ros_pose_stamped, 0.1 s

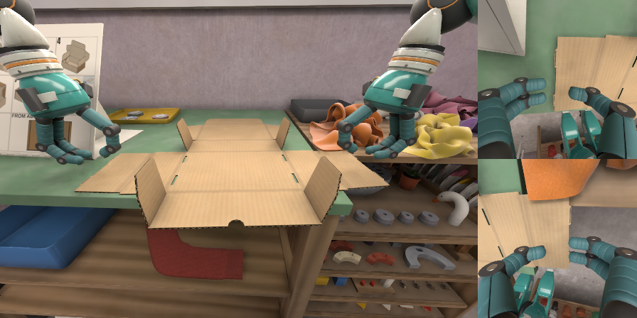R 509 -240 880, -3 19 -98, 2 -98 -19, 30, tips 0 -24 130, 12 23 131, -12 23 131. L 496 272 877, 0 -20 -98, 3 -98 20, 29, tips 0 24 130, 12 -23 130, -12 -23 130. Base. Head 0 29. Camera 198 0 1039, 88 0 -48, 0 -100 0
right_pose: {position: {x: 0.5091, y: -0.2399, z: 0.8799}, orientation: {x: -0.995, y: -0.013, z: 0.011, w: 0.096}}
right_gripper: {position: 0.0303}
right_thumb: {thumb_x: 0.0000, thumb_y: -0.0243, thumb_z: 0.1297}
right_index: {index_x: 0.0115, index_y: 0.0228, index_z: 0.1306}
right_middle: {middle_x: -0.0115, middle_y: 0.0234, middle_z: 0.1306}
left_pose: {position: {x: 0.4962, y: 0.2717, z: 0.8770}, orientation: {x: 0.995, y: 0.013, z: -0.002, w: 0.099}}
left_gripper: {position: 0.0294}
left_thumb: {thumb_x: 0.0000, thumb_y: 0.0239, thumb_z: 0.1296}
left_index: {index_x: 0.0115, index_y: -0.0227, index_z: 0.1303}
left_middle: {middle_x: -0.0115, middle_y: -0.0226, middle_z: 0.1304}
base: {forward: 0.0000, left: 0.0000, turn_left: 0.000}
head: {pan: 0.000, tilt: 0.498}

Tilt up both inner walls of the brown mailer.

right_pose: {position: {x: 0.5091, y: -0.2405, z: 0.8773}, orientation: {x: -0.995, y: -0.013, z: 0.011, w: 0.096}}
right_gripper: {position: 0.0301}
right_index: {index_x: 0.0115, index_y: 0.0227, index_z: 0.1311}
right_middle: {middle_x: -0.0115, middle_y: 0.0235, middle_z: 0.1305}
left_pose: {position: {x: 0.4962, y: 0.2705, z: 0.8750}, orientation: {x: 0.995, y: 0.013, z: -0.002, w: 0.099}}
left_gripper: {position: 0.0296}
left_thumb: {thumb_x: 0.0000, thumb_y: 0.0238, thumb_z: 0.1297}
left_index: {index_x: 0.0115, index_y: -0.0227, index_z: 0.1304}
left_middle: {middle_x: -0.0115, middle_y: -0.0225, middle_z: 0.1305}
